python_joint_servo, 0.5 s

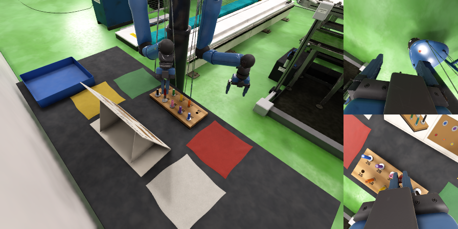R joints -40 7 118 -13 -101 24, 460 33 136, 45 8 -89, 17 -99 0, 13. L joints 53 -10 121 0 -111 -53, 250 440 32, 0 0 -100, 0 -100 0, 94. Torso joints 725. Base. Camera 1181 192 786, -65 -11 -75, -20 98 3
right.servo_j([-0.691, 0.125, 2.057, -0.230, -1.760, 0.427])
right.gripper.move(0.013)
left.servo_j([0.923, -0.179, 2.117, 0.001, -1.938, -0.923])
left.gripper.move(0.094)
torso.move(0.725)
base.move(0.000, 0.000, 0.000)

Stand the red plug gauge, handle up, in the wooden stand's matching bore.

right.servo_j([-0.864, 0.329, 1.770, -0.276, -1.701, 0.545])
right.gripper.move(0.000)
